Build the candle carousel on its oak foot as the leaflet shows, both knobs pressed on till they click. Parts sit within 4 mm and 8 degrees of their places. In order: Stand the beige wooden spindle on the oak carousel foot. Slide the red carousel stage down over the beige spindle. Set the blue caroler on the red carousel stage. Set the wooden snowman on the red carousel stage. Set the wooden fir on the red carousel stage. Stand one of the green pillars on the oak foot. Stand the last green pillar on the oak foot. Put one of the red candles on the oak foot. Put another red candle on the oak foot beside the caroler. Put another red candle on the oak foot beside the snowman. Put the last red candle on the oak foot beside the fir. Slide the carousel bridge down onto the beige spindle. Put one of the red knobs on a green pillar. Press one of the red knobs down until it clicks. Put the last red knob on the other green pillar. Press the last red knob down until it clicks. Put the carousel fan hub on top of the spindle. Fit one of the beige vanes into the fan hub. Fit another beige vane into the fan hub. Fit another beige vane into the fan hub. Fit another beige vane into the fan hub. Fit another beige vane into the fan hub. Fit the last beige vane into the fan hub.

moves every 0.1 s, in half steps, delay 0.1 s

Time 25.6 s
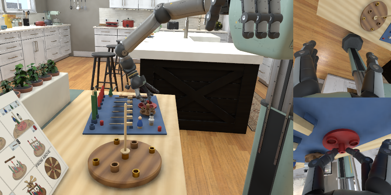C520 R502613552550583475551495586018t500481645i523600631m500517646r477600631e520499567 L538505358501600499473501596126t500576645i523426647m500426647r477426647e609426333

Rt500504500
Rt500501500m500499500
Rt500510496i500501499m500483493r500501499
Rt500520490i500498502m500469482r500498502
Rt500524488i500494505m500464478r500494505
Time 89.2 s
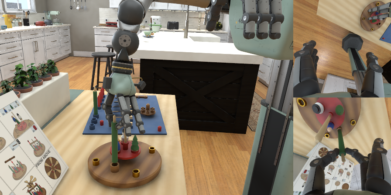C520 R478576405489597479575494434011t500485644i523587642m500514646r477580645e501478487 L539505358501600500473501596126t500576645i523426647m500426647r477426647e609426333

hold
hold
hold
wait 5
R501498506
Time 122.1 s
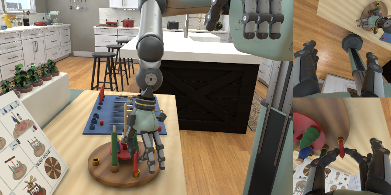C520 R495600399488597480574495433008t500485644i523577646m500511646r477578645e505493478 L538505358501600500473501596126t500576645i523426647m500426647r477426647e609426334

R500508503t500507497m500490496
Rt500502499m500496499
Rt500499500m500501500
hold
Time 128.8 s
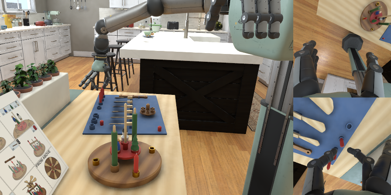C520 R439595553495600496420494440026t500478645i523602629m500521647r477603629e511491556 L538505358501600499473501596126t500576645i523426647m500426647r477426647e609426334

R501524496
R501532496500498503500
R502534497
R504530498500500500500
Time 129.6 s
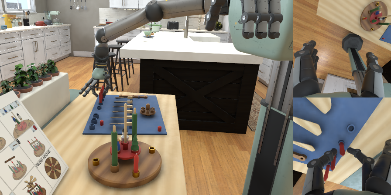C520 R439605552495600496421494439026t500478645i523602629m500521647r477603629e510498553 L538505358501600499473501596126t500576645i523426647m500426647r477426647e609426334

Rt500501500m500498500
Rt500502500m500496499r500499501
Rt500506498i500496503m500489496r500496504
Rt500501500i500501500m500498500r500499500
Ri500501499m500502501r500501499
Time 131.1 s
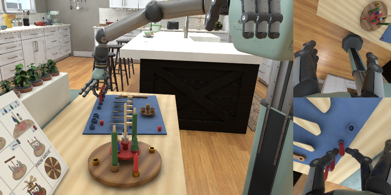C520 R439606552495600496421494439014t500483645i523602629m500515647r477602629e509498552 L538505358501600499473501596126t500576645i523426647m500426647r477426647e609426334

Rt500505498i500500501m500492497
Rt500516493i500496503m500476488r500495504
Rt500525486i500494505m500464476r500494505
Rt500524487i500491507m500466478r500494505
Ri500494505m500466480r500494505
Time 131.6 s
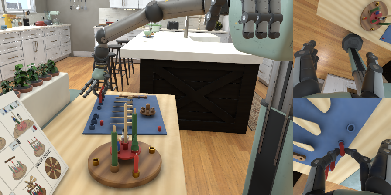C520 R439606552495600496421494439008t500486645i523600632m500512646r477600631e509498552 L538505358501600499473501596126t500576645i523426647m500426647r477426647e609426334

Ri500497502m500466479r500494505
Rt500524487i500499501m500465478r500493505
Ri500499501r500493504
R503496500i500497502r500493504
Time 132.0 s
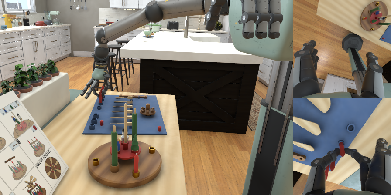C520 R439606552495600496421494439007t500487644i523590639m500512645r477592637e509498552 L538505358501600499473501596126t500576645i523426647m500426647r477426647e609426334

R503482500i500498501r500493504
R504462498r500493504
R506438492r500493503
R507422480500498500500
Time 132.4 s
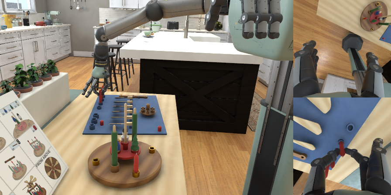C520 R439602552495600496421494439007t500487644i523585642m500512645r477584642e510496554 L538505358501600499473501596126t500576645i523426647m500426647r477426647e609426334

R510420450500490500500r500496502e504448511
R515430418500482500500
R519452396500478500500
R520474385501476498500
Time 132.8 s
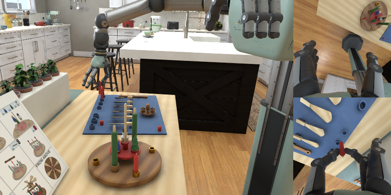C520 R441586542495600496425493434007t500487644i523584643m500512645r477578645e512485558 L538505358501600499473501596126t500576645i523426647m500426647r477426647e609426334

R520488379501476498500
R521494380500478500500
R521498380498478499500e472498448
R523496381498476499500e471494443
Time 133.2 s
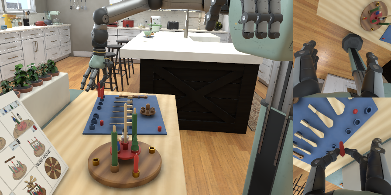C520 R445583516495600496438494422007t500487644i523584643m500512645r477578645e508484552 L538505358501600499473501596126t500576645i523426647m500426647r477426647e609426334

R521496380500476500500e470494434
R521496380500478500500
R521496383498478499500
R523498381497476500500
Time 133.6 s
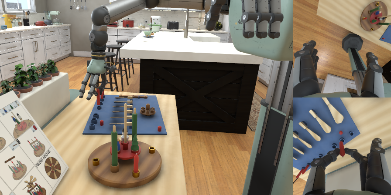C520 R449582490497600495453494412007t500487644i523584643m500512645r477578645e502482539 L538504358501600499473501596126t500576645i523426647m500426647r477426647e609426334

R521498383499476502500
R521498380500476500500e481500403
R521496383500478500500e489498399
R521496383499478502500
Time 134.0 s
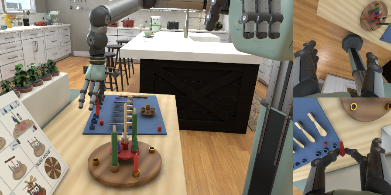C520 R453582464498600495470494405007t500487644i523584643m500512645r477578645e498483521 L538505358501600499473501596126t500576645i523426647m500426647r477426647e609426334

R521496383499478502500
R521496383500476500500
R520502385500476500500
R521510387499478502500
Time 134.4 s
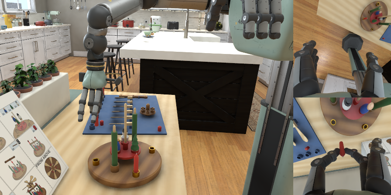C520 R457582438499600494487494401007t500487644i523584643m500512645r477578645e499484498 L538505358501600499473501596126t500576645i523426647m500426647r477426647e609426334

R519524396499478502500
R517538412499480502500
R513546444499488502500
R507546475e537542442
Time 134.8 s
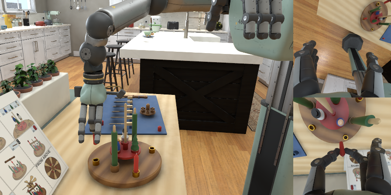C520 R461587414500600494503494400007t500487644i523584643m500512645r477578645e507491473 L539505357501600499473501596126t500576645i523426647m500426647r477426647e609426334

R504530495e521528469
R502514501e512516484
R502504504e504510491
Re502506494
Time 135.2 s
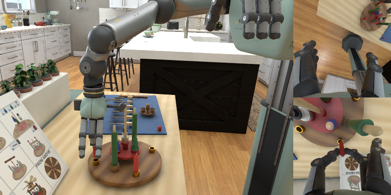C520 R461595410499600494505494400007t500487644i523584643m500512645r477578645e512496465 L538505358501600500473501596126t500576645i523426647m500426647r477426647e609426334

hold
R504498505
hold
hold
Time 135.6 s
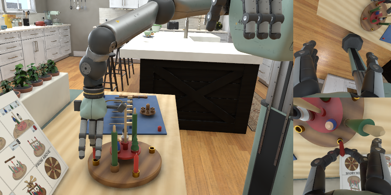C520 R461595410499600494505494400007t500487644i523584643m500512645r477578645e512497466 L539505358501600500473501596126t500576645i523426647m500426647r477426647e609426334

R504502508
R504504511
R506504509
hold
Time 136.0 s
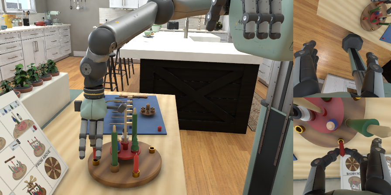C520 R461596411499600494505494400007t500487644i523584643m500512645r477578645e511497467 L538505358501600500473501596126t500576645i523426647m500426647r477426647e609426334

R504500505
hold
hold
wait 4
R505498506
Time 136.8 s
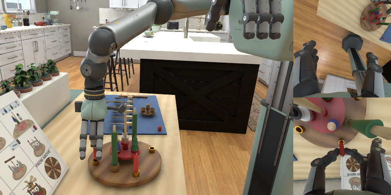C520 R462596411499600494505494400007t500487644i523584643m500512645r477578645e511497467 L538505358501600500473501596126t500576645i523426647m500426647r477426647e609426334

R504496508
hold
hold
hold
hold
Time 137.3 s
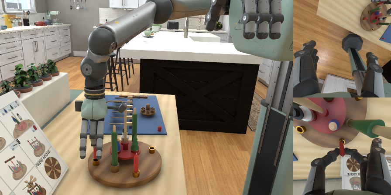C520 R462596412499600494505494400007t500487644i523584643m500512645r477578645e510497468 L538505358501600500473501596126t500576645i523426647m500426647r477426647e609426334

hold
hold
R504500501
R504500498498502499500
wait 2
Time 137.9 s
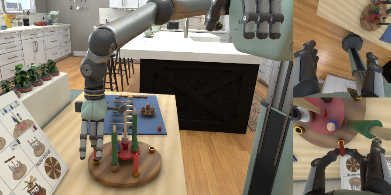C520 R462596411499600493504493400007t500487644i523584643m500512645r477578645e511497467 L538505358501600500473501596126t500576645i523426647m500426647r477426647e609426334

R502498504
hold
hold
R502502504
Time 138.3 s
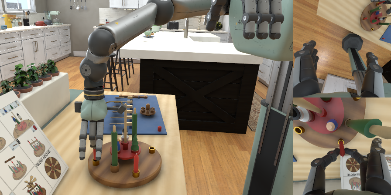C520 R462596411500600493504493400007t500487644i523584643m500512645r477578645e511497467 L538505358501600500473501596126t500576645i523426647m500426647r477426647e609426334

R502508504499500502500
R502510504
R504510505
hold
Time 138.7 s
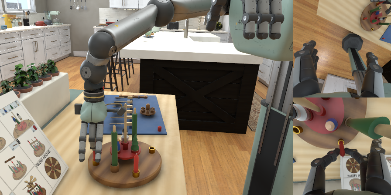C520 R461598411499600493504493400007t500487644i523584643m500512645r477578645e511499467 L538505358501600500473501596126t500576645i523426647m500426647r477426647e609426334

hold
hold
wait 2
R505504504
R505510504
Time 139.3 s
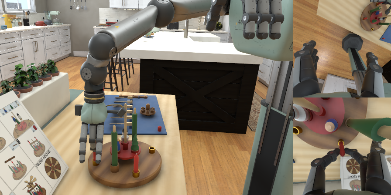C520 R461599411499600493504493400007t500487644i523584643m500512645r477578645e512499466 L538505358501600500473501596126t500576645i523426647m500426647r477426647e609426334

R505510504
R503506502t500518491i500504498m500472485
Rt500506497i500501499m500490496
Rt500499500i500499500m500500501
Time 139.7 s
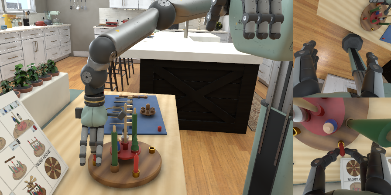C520 R461601411499600493504493400007t500487644i523585642m500512646r477578645e513501465 L538505358501600500473501596126t500576645i523426647m500426647r477426647e609426334

Ri500499501m500501500
Ri500497502
Rt500499500m500500499
Rt500497500i500503498m500503499r500505498
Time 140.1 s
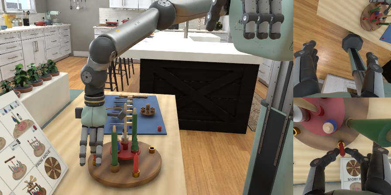C520 R461601411499600493504493400011t500485644i523584643m500514646r477578645e513501465 L538505358501600500473501596126t500576645i523426647m500426647r477426647e609426334

Rt500496500
R504498505t500496500m500503500
Rt500498500i500508495r500509495
Ri500511492r500514491
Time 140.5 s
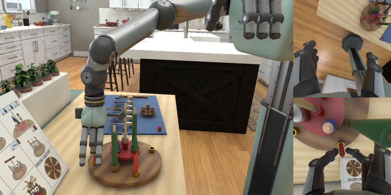C520 R461602411499600493504493400017t500482644i523586642m500516645r477582644e513501465 L538505358501600500473501596126t500576645i523426647m500426647r477426647e609426334

Rt500499501i500510493m500501501r500515490
Ri500505496m500501501r500512491
Ri500504497r500508493
Ri500504497
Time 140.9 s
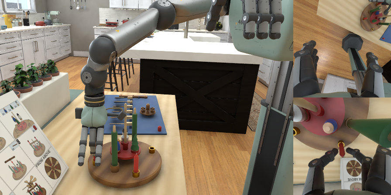C520 R461602411499600493504493400020t500480645i523596635m500518646r477599633e513501465 L538505358501600500473501596126t500576645i523426647m500426647r477426647e609426334

R504494505t500498500m500502500r500504496
R504478505t500497500i500504496m500503500r500504496
R504458505i500504496m500503500r500504496
R502436507
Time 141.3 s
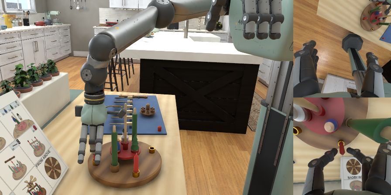C520 R461599411499600493504493400024t500478645i523598633m500520647r477598633e512500466 L538505358501600500473501596126t500576645i523426647m500426647r477426647e609426334

R501422518501498498500i500505496
R498420549502494501500e464436563
R492428580500488503500e457434596
R487452606500484503500i500503497r500504496e462448609
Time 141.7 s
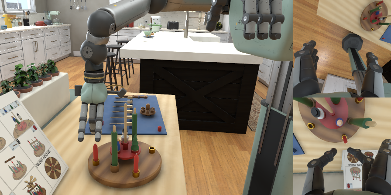C520 R461583418498600493507494400026t500477645i523600631m500521647r477597634e505488476 L539505357501600500473500596126t500576645i523426647m500426647r477426647e609426334

R486478617500484503500
R486496620499484504500i500502498
R485504622499482504500i500503497
R486508620500482503500
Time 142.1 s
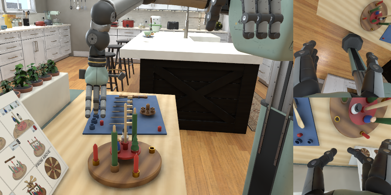C520 R457579443495600492520494402026t500477645i523600632m500521647r477597634e498479502 L538505358501600500473501596126t500576645i523426647m500426647r477426647e609426334

R485508622499484504500r500504497e506488595
R483508621498484503500
R485508622498482503500i500502498
R485506622499482504500r500504496
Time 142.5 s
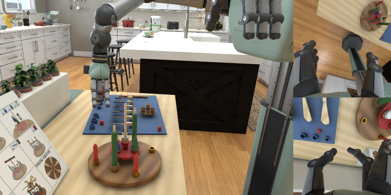C520 R453581468494599491533493406026t500477645i523600631m500521647r477599632e499477525 L539505358501600500473501596126t500576645i523426647m500426647r477426647e609427334

R485508622499484504500i500504496
R484506619499484504500i500504496r500504497e525498572
R486508620499484504500r500502498e527506566
R484508619499482504500r500504496e530516566
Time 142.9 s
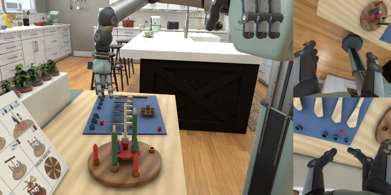C520 R450583495492599489545494411026t500477645i523600632m500521647r477601631e505477544 L538504358501600500473501596126t500576645i523426647m500426647r477426647e609427334

R486510620499482504500r500502498e531520559
R483506618496484505500e531518554
R484506619498484503500e528518549
R484506619499484504500e524518534
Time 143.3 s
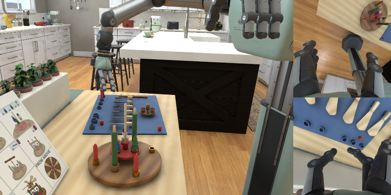C520 R446585518491599486555493417026t500477645i523600632m500521647r477603629e512480559 L538505358501600500473501596126t500576645i523426647m500426647r477426647e609427334

R486508617499482504500e519520527
R487508619498482503500
R486508617498484503500
R485510612499484504500e496526495
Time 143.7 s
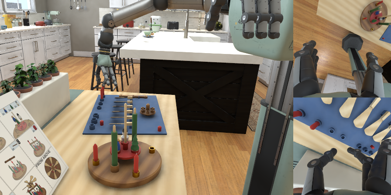C520 R443587544490598483566493425026t500477645i523600632m500521647r477603629e517484566 L538505358501600499473501596126t500576645i523426647m500426647r477426647e609426334

R488516601499484504500
R493524575498490503500
R496528545500494503500
R499524522
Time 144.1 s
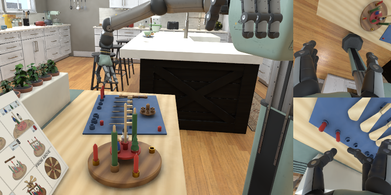C520 R439592566490597479574493433026t500477645i523600632m500521647r477603629e516490564 L538505358501600499473501596126t500576645i523426647m500426647r477426647e609426334

R502512504
R504502498500500500500
hold
hold
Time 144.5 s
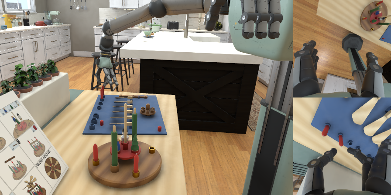C520 R439595568490597480574494433026t500477645i523600632m500521647r477603629e515493562 L538505358501600499473501596126t500576645i523426647m500426647r477426647e609426334

R501498498
hold
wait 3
R502496497
R502496494
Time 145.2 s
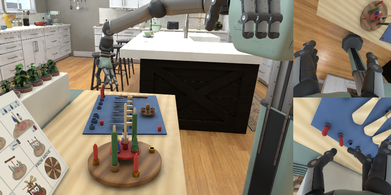C520 R439595568490597480574494433026t500477645i523600632m500521647r477603629e514493561 L538505358501600499473501596126t500576645i523426647m500426647r477426647e609426334

hold
hold
R502510497499500502500
R502524494
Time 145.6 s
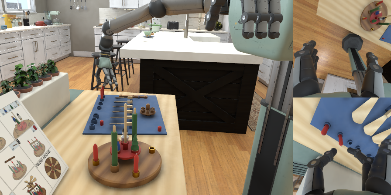C520 R439595567490597480574494433026t500477645i523600632m500521647r477603629e514493561 L538505358501600499473501596126t500576645i523426647m500426647r477426647e609426334

R504532495
R502534497
R501530498
R504522498
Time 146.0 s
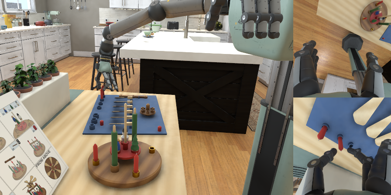C520 R439601567489597479574494433026t500477645i523600632m500521647r477603629e513498559 L538505358501600499473501596126t500576645i523426647m500426647r477426647e609426334

R504510498
R503502500
R503498500
hold
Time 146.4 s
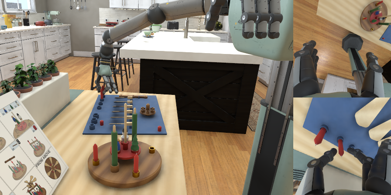C520 R438605567489597479574494433026t500477645i523600632m500521647r477603629e513500557 L538505358501600499473501596126t500576645i523426647m500426647r477426647e609426334

Rt500502500i500503497m500498500
Rt500503499i500503498m500496499r500499501
Rt500508498i500501499m500490497r500495504
Rt500502500i500503497m500498500r500500501
Rt500499500m500502501
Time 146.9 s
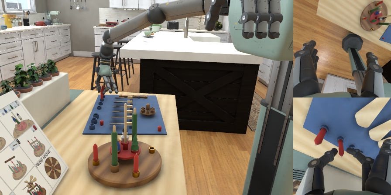C520 R438605567489597479574494433020t500480645i523601631m500517646r477602630e513500557 L538505358501600499473501596126t500576645i523426647m500426647r477426647e609426334

hold
hold
R502500501t500499500
R503502502t500501500m500498500
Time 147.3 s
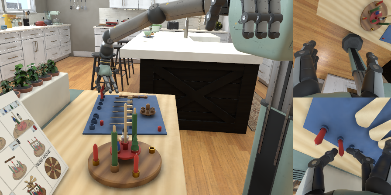C520 R438605567489597479574494433022t500479645i523602629m500519647r477602629e513500557 L538505358501600499473501596126t500576645i523426647m500426647r477426647e609426334

Rt500504500m500495500
hold
R503496500t500504500m500495500
Rt500504500m500495500
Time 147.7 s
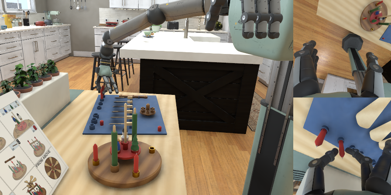C520 R438606567489597479574494433016t500482645i523603629m500515647r477602629e513501557 L538505358501600499473501596126t500576645i523426647m500426647r477426647e609426334

Rt500504500
Rt500500501m500499499
Rt500510496i500497503m500483492r500498502
Rt500520490i500494505m500469482r500495504
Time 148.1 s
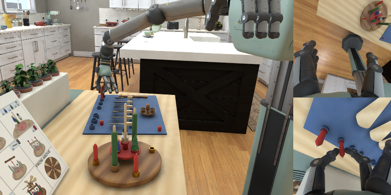C520 R438605567489597479574494433012t500484645i523603629m500513647r477602629e513501557 L538505358501600499473501596126t500576645i523426647m500426647r477426647e609426334

Rt500525486m500464477r500494505
Rt500523487i500494505m500467479r500494505
Rt500523488i500494505m500466479r500494505
Rt500523488i500493505m500465478r500493505
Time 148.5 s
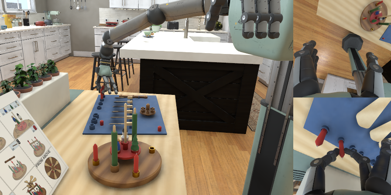C520 R438606567489597479574494433007t500486644i523597634m500511646r477597634e513501557 L538505358501600499473501596126t500576645i523426647m500426647r477426647e609426334

Rt500524488i500493505m500464477r500493504
Rr500493504
R503494500i500494503r500493504
R503480500i500496503r500493504
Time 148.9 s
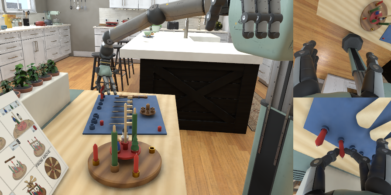C520 R438606567489597479574494433007t500486644i523590639m500511646r477588639e513501557 L538505358501600499473501596126t500576645i523426647m500426647r477426647e609426334

R505462496i500496502r500493504
R510446480500496500500i500496502r500493503
R514436458500488500500i500502499
R523446427500478500500
